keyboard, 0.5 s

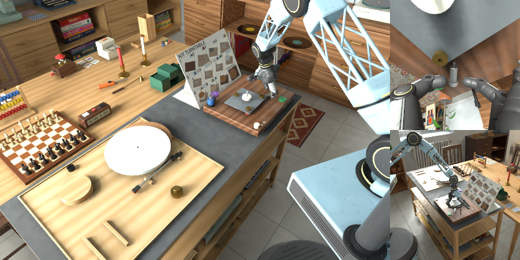R 379 813 1191, 28 95 14, -23 -7 97, 32, tips 0 -29 158, 30 125 157, 0 26 160, -30 125 157. Base. Camera 1709, -1 67 74, 100 1 0

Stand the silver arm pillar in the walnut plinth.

> f13 s1
